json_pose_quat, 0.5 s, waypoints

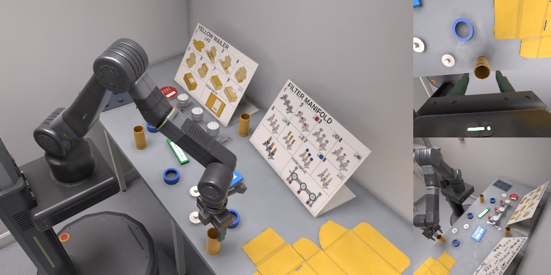R 310 -501 123, 0 0 -100, 1 -100 0, 62. Base. Camera -38 -951 1087, 41 57 -71, 82 -58 0
{"arm": {"position": [0.310, -0.501, 0.123], "rotation": [0.000, 1.000, 0.004, 0.001], "gripper": 0.062}, "base": [0.000, 0.000, 0.000]}

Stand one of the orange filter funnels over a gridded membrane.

{"arm": {"position": [0.310, -0.501, 0.088]}}
